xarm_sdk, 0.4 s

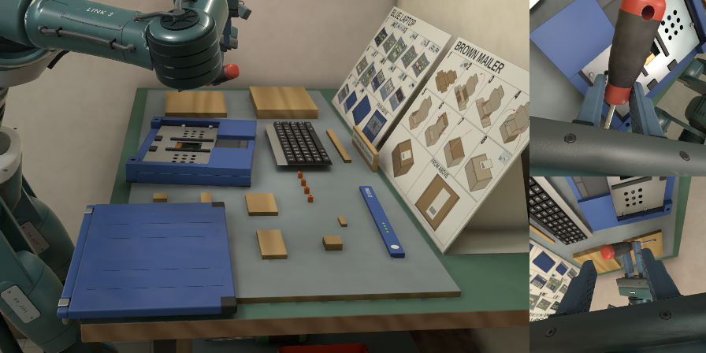R 383 -49 269, 17 56 -81, -96 27 -1, 50. L 413 120 150, -13 -46 -88, -87 -37 32, 27. Base. Camera 151 -1304 506, 25 90 -37, 97 -25 3
right.set_servo_cartesian([383.0, -48.6, 269.4, -179.5, 36.0, -105.6])
right.set_gripper_position(389)
left.set_servo_cartesian([412.8, 120.4, 150.1, 160.0, -20.5, -60.0])
left.set_gripper_position(205)
base.move(0.0, 0.0, 0.0)

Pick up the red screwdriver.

right.set_servo_cartesian([383.1, -48.7, 270.1, -179.5, 36.0, -105.5])
left.set_servo_cartesian([407.8, 65.3, 162.0, 166.6, -39.9, -85.2])
left.set_gripper_position(99)
